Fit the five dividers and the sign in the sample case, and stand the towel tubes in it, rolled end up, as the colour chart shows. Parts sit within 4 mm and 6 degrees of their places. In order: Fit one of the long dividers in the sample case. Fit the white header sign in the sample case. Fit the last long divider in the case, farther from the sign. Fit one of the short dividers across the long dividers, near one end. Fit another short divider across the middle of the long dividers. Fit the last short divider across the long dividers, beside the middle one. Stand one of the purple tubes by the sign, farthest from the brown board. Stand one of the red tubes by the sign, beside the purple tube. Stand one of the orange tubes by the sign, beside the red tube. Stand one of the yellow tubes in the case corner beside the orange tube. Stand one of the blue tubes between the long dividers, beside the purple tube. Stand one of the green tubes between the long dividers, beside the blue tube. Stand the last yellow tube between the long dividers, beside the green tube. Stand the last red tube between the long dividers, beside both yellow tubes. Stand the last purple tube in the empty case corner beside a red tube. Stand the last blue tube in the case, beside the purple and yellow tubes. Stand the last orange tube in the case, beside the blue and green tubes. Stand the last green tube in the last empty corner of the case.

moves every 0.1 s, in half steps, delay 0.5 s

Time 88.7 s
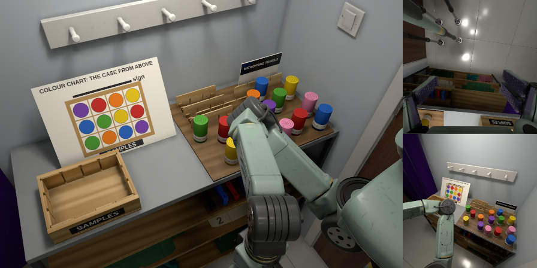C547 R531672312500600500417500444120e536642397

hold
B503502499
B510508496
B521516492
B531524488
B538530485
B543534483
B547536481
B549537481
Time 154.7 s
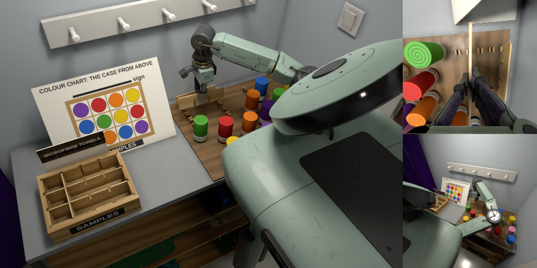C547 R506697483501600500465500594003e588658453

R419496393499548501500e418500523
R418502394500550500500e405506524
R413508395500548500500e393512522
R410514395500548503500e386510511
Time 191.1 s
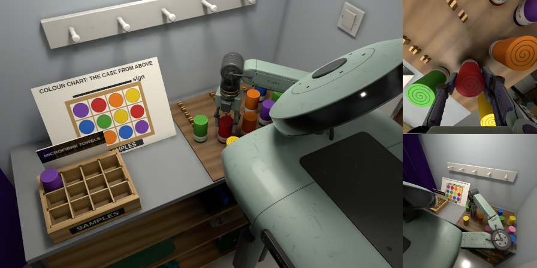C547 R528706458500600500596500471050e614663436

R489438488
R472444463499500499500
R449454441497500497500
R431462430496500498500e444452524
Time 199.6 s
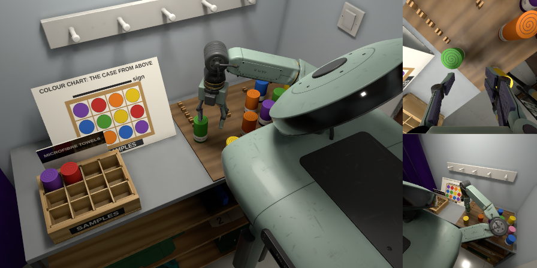C547 R517691449499600500596501472064e601656444

R561506529e526486452
R549504521
R532502514
R514500506501500499500
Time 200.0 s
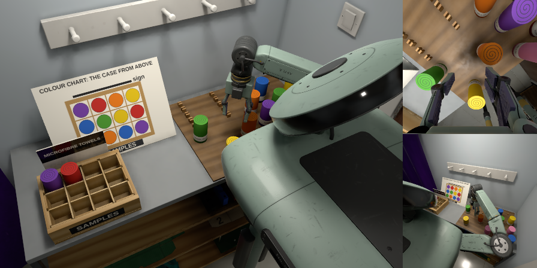C547 R538692458499600499596501471064e618655428

hold
hold
hold
hold
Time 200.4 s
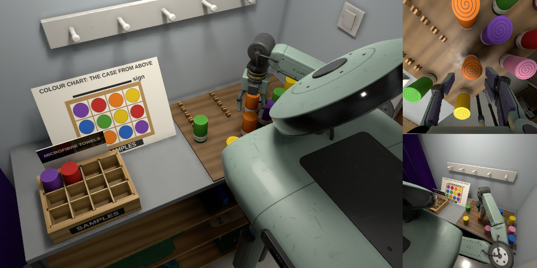C547 R550693464499600499596500471064e624655419

hold
hold
R499512501
R499524501
R499532501
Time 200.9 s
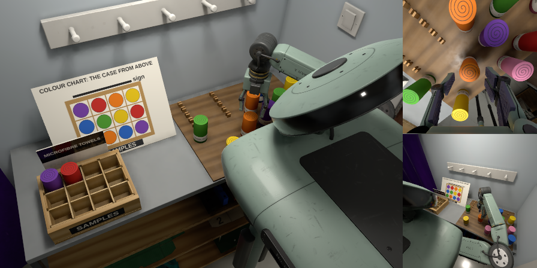C547 R551693464500600500596500471064e625655418

R500534500
R500534500
R500532500
R500530500
R500524500
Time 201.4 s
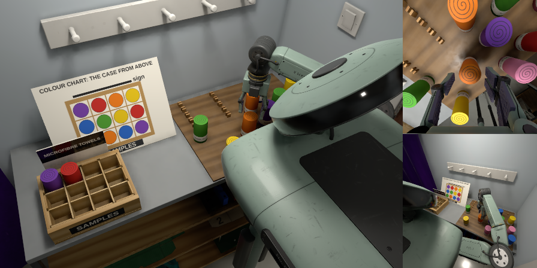C547 R551696465500600500596500471064e625656419

R500512500
hold
hold
R500500500500500500480
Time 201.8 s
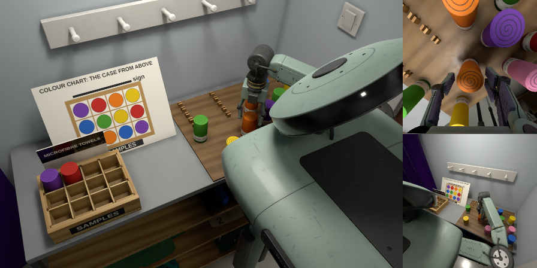C547 R551704465500600500596500471064e626660419

hold
hold
hold
hold
hold
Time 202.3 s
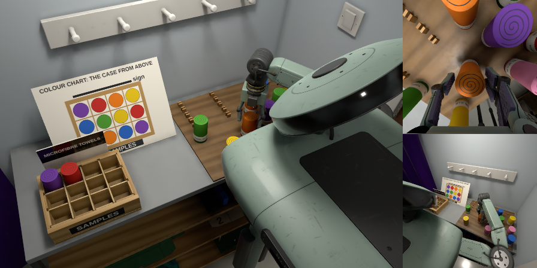C547 R551706465500600500596500471064e627661419

R500498500500500500492
R500486500
R500472500
R500452500
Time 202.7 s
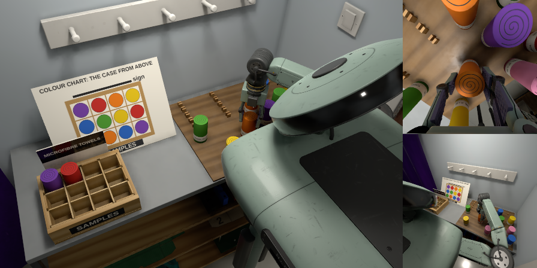C547 R551706465500600500596500471050e627661419

R494440497
R468438480
R437446460
R408452446499500499500e450458543
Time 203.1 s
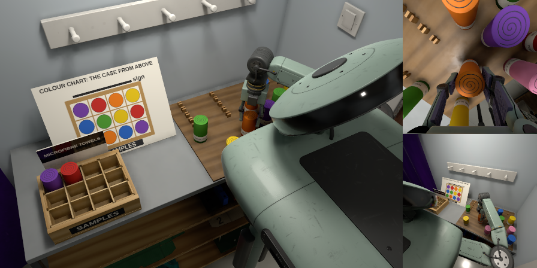C547 R551704465500600500596500471050e627661419

R395460438e437474565
R388468436497500500500e426464561
R383472436e412464564
R380478439497500500500e402472567
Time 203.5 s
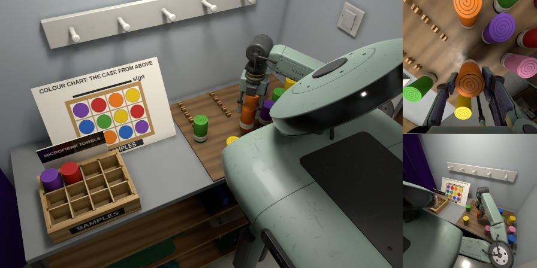C547 R546692461500600500596500471050e624654419

R375482443e386484574
R375486448e373502577
R375490451e362514571
R371492452e357504551
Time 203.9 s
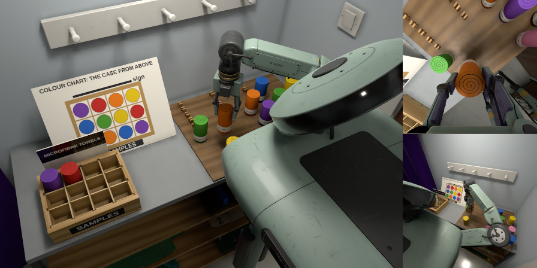C547 R523683448502600499596498471050e610645430

R369492454e355502534
R368494455501502504500e356504520
R373498458e367500502
R372498460503500503500e363512495
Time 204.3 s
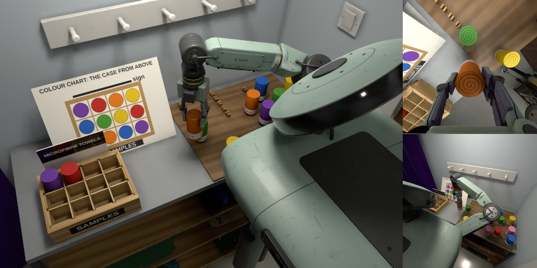C547 R496679436502600498596497471050e586641446

R370498458e362512482
R369502459e371502465
R369500459e381498452
R379500461501500504500
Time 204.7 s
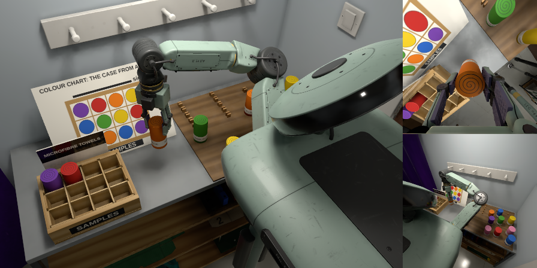C547 R468678426502600499595498470050e553641454

R390502468
R418502477
R447502486
R475500496503500503500
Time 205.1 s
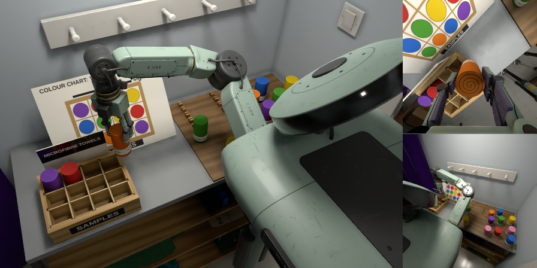C547 R440677417502600499596498471050e523642449

hold
R500500503
hold
hold
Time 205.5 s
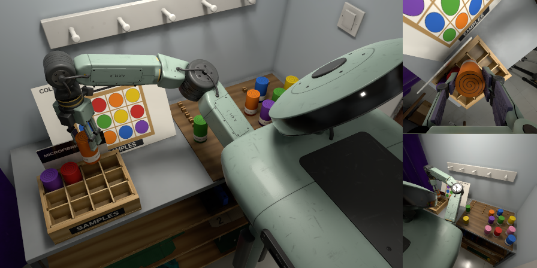C547 R420677410501600499596499471050e502643437

hold
hold
R500514500
R500530500
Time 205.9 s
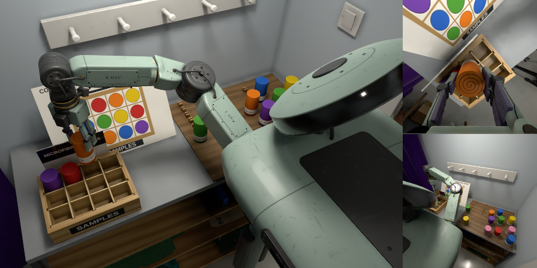C547 R418677410500600500596500471050e500643435

R500550500
R499560499
R500554500497500500500
R500542500
R500542500
R500550500
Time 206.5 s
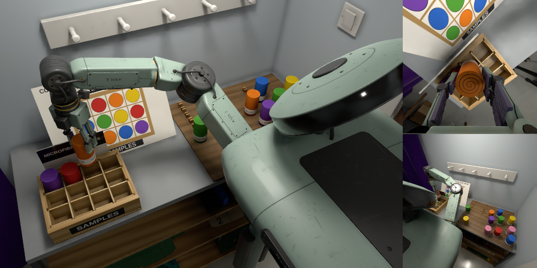C547 R418681410500600501596500471050e500644436

R500554500
R500550500
R500536500
R501520501
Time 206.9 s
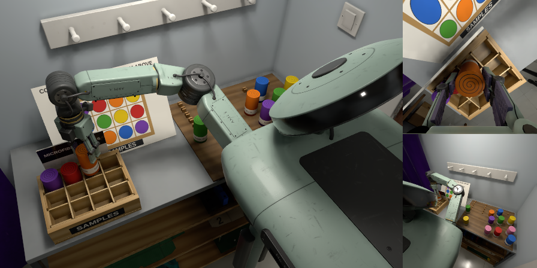C547 R418692410500600499596500471050e501649440

R501506501
hold
hold
R500504500501500499514
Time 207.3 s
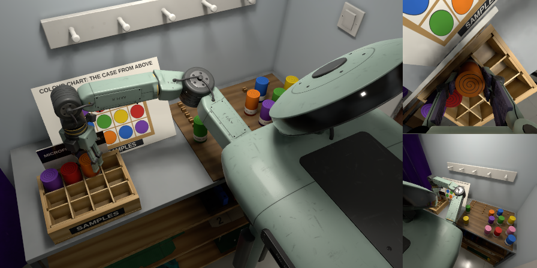C547 R417703409500600499596500471050e501653442

hold
hold
hold
hold
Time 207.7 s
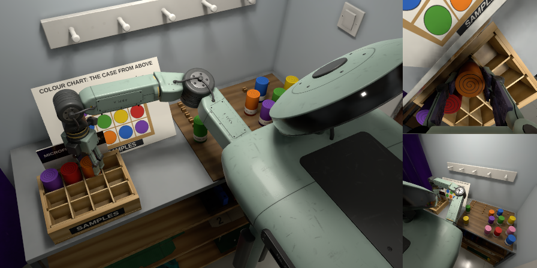C547 R418706409500600499596500471050e501654443

hold
R500492500e499504501
R500482500
R500470500
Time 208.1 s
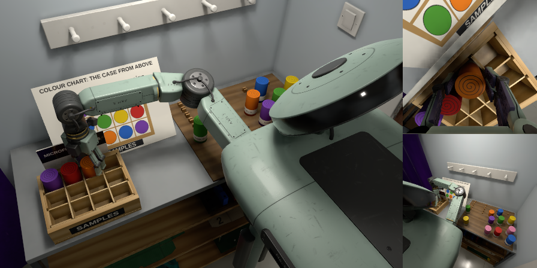C547 R418706410500600500596500471064e501654443

R500456500
R506450500
R517458504
R535468509
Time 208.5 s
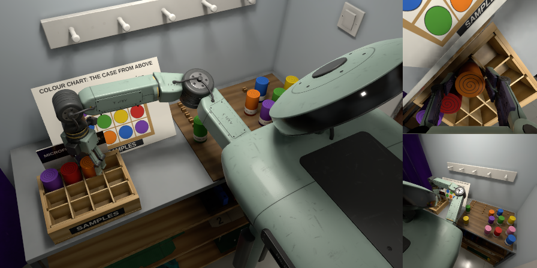C547 R418705410500600500596500471064e501655443

R553474511500498500500
R567480512
R579484515500500500500
R588490517
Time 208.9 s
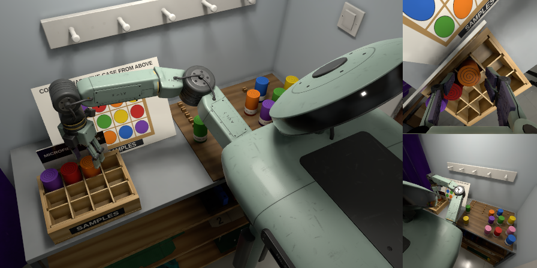C547 R419696410500600500596500471064e501651441

R598494519e589500536
R602498521e593506534
R611500524e600508530
R612500523e604512525
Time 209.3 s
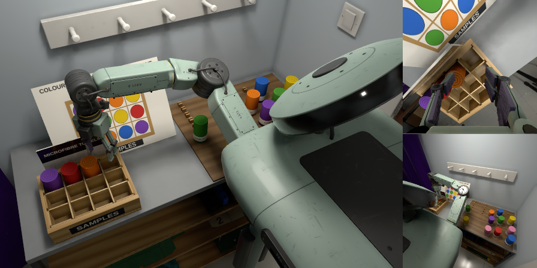C547 R431690412500600500596500472064e511647446

R618502523
R619504524
R619504524e617528507
R618506523e615538501
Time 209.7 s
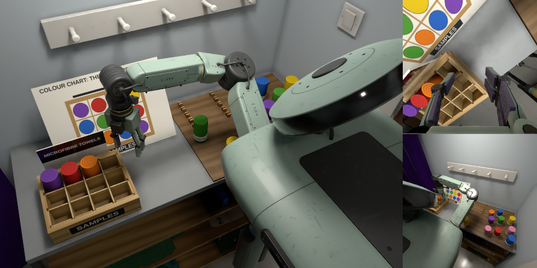C547 R452689416499600500596501471064e530646453

R616506524e623524483
R611506524e628510465
R608506521e628506451
R605508521e622504438
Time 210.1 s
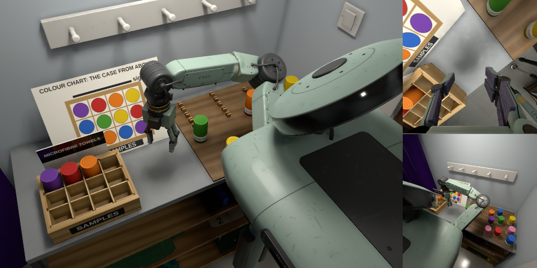C547 R478690421499600500596501471064e555649458

R600506521e617500427
R590506519e603500423
R580506517e586502425
R569504513e568504433
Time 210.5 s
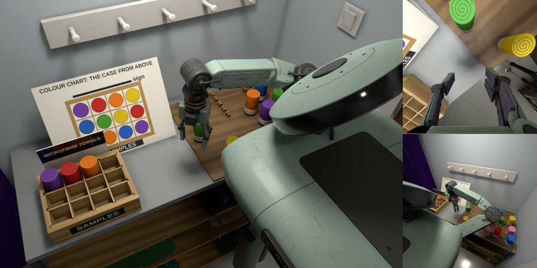C547 R503691426499600500596501471064e583655454

R552502510e550498442
R534502507e532492455
hold
R501500501
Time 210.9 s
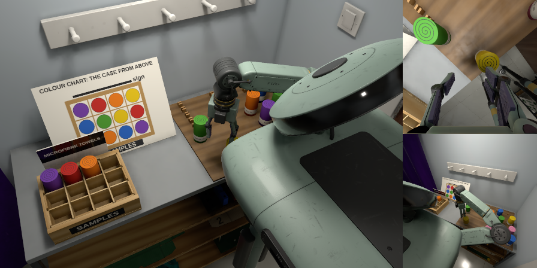C547 R524692431499600500596501471064e608656439

hold
hold
hold
hold
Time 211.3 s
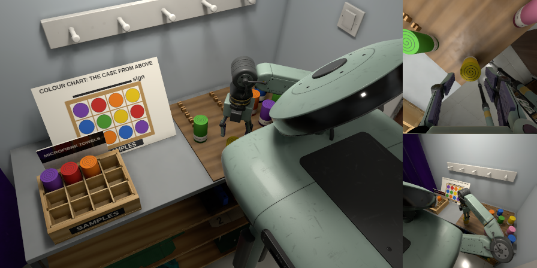C547 R533693432500600500596500471064e620656426

hold
R500512500
R500524500
R501530501
R500532500
R500534500
R500534500
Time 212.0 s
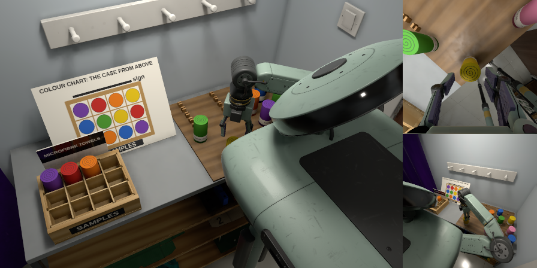C547 R533693433500600500596500471064e620656426

R501530499
R501522499
R500512500
hold
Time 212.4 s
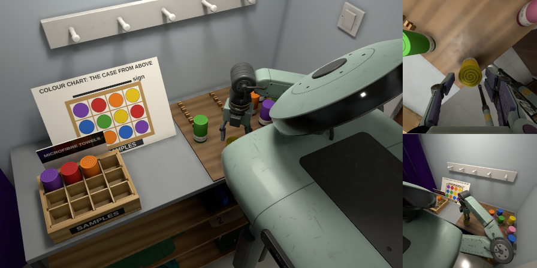C547 R533699433500600500596500471064e621659426

R500500500
hold
R500500500500500500480
hold
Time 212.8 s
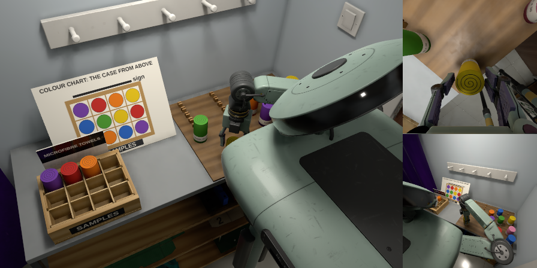C547 R533706433500600500596500471064e622661426

hold
hold
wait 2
R500498500
R500486500500502500492
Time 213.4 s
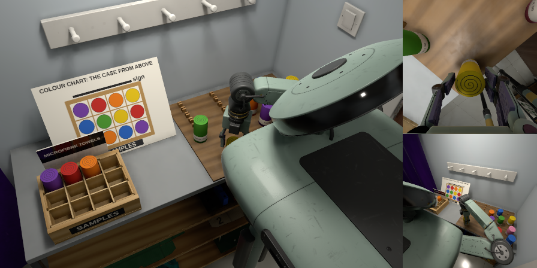C547 R533706433500600500596500471059e622662426

R500472500
R500454500500500500500
R493440498
R456438494
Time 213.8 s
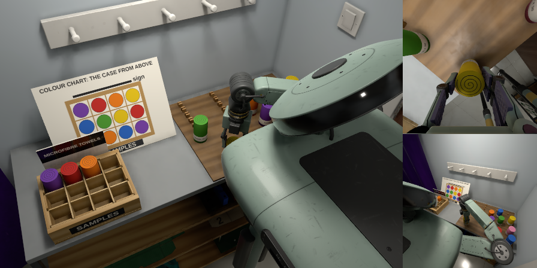C547 R533706433500600500596500471050e622662426

R413448487e420428551
R385458483e390430570
R372466481e367466591
R371474479e355496593
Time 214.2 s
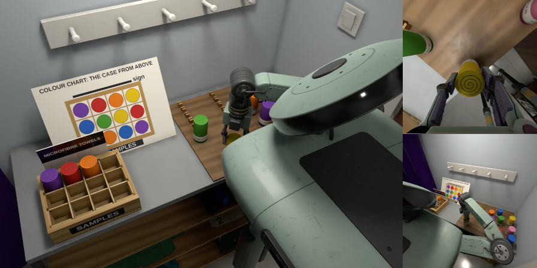C547 R533700433500600500596500471050e621659426

R366478481e349498577
R365482479e344500560
R367486478e351496535
R365486479e350504522
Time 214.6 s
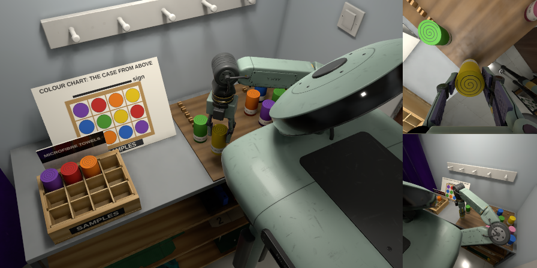C547 R517688430501600500596499471050e605644435

R368486479e357506508
R365488479e363496489
R366490481e375488473
R369488481e380490463
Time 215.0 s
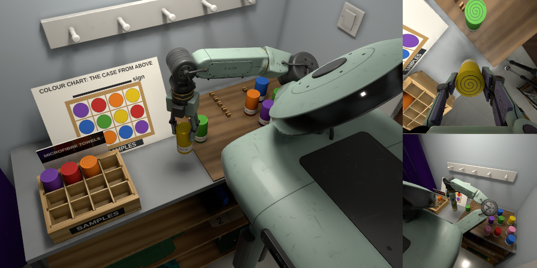C547 R488683426501600500596499471050e572643452

R378490481e390496459
R407494487
R444496494
R473498500
